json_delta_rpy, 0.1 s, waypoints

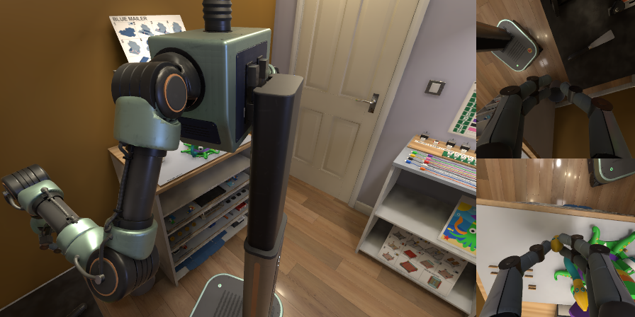R 306 -615 951, 0 -2 -100, 24 97 -2, 10, tips 0 -15 145, 12 12 146, -12 12 146. L 371 334 1045, -4 -2 -100, 74 67 -4, 13, tips 0 16 145, 12 -15 147, -12 -15 147. Base. Camera -217 571 1625, 30 -79 -54, -93 -36 1

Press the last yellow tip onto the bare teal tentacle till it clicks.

{"right": {"position": {"x": 10.6, "y": 31.5, "z": 8.9}, "rotation": {"roll": 0.1, "pitch": 0.4, "yaw": 2.4}, "grip": 0.00, "thumb": {"thumb_x": 0.0, "thumb_y": 20.1, "thumb_z": -9.8}, "index": {"index_x": 0.0, "index_y": -15.6, "index_z": -6.9}, "middle": {"middle_x": 0.0, "middle_y": -15.8, "middle_z": -6.9}}, "left": {"position": {"x": 0.0, "y": -0.4, "z": 0.2}, "rotation": {"roll": -0.4, "pitch": -0.5, "yaw": 0.0}, "grip": 0.10, "thumb": {"thumb_x": 0.0, "thumb_y": -0.3, "thumb_z": -0.1}, "index": {"index_x": 0.0, "index_y": 0.8, "index_z": 0.0}, "middle": {"middle_x": 0.0, "middle_y": 0.7, "middle_z": -0.1}}, "base": {"forward": 0.0, "left": 0.6, "turn_left": 0.0}}
